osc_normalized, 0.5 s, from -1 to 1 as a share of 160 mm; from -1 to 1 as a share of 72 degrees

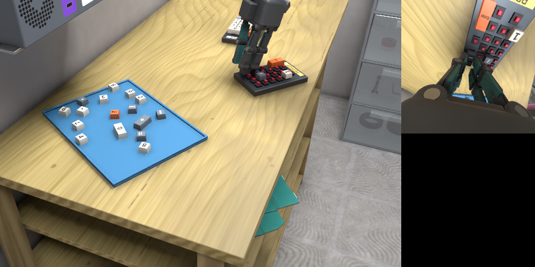R 671 -591 56, 20 17 -96, -65 76 0, 15. Camera 555 317 539, 19 -77 -61, -97 -25 1

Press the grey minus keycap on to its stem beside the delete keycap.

[-0.003, 0.001, -0.016, 0.000, 0.000, 0.000, 0.46]
